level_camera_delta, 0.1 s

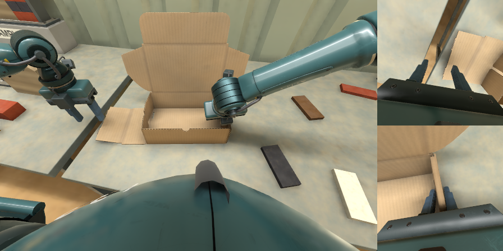R 117 383 355, 16 84 51, 98 -20 1, 22. L -311 352 321, 4 100 0, 100 -4 2, 58. Base. Head 6 51. Camera 1256, 0 78 63, 100 0 0

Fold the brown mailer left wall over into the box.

R502513503503500498497 L497505501500500499460 B500500500 E500500
